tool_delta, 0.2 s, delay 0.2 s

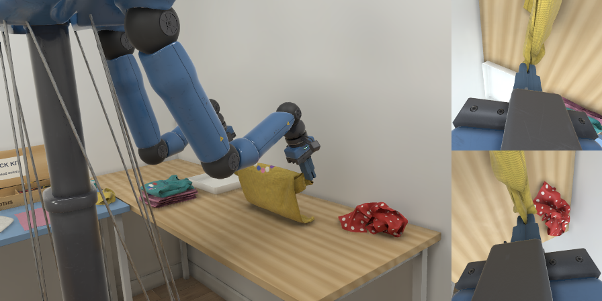R 245 371 1308, 30 93 21, 76 -37 54, 4. L -5 371 1656, 30 93 22, -75 38 -55, 3. Base. Camera 1368, -1 20 98, 100 7 0

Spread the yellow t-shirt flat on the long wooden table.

R499561461486500500498 L501439460514500500497 B500500500
